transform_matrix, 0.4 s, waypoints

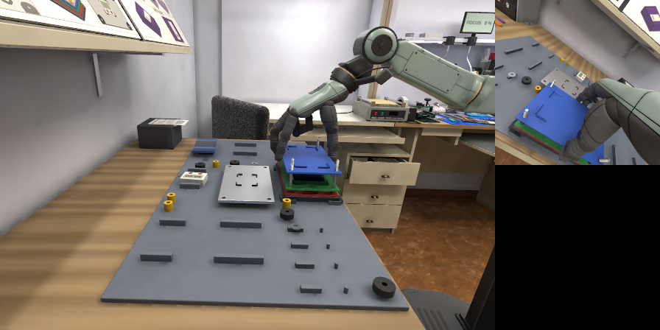R 530 85 79, 0 3 -100, 99 13 0, 103, tips 18 -4 149, 31 118 151, 8 118 150, -14 52 67. Base. Camera 569 716 281, 14 -92 -36, -99 -16 3
matrix: -0.130 0.992 -0.003 0.530 0.991 0.130 0.034 0.085 0.034 0.001 -0.999 0.079; gripper: 0.103; thumb: 0.018 -0.004 0.149; index: 0.031 0.118 0.151; middle: 0.008 0.118 0.150; ring: -0.014 0.052 0.067
base: 0.000 0.000 0.000

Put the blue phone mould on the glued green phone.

matrix: -0.137 0.991 0.006 0.530 0.990 0.137 0.027 0.085 0.026 0.009 -1.000 0.067; gripper: 0.088; thumb: 0.019 0.018 0.151; index: 0.030 0.111 0.153; middle: 0.008 0.104 0.150
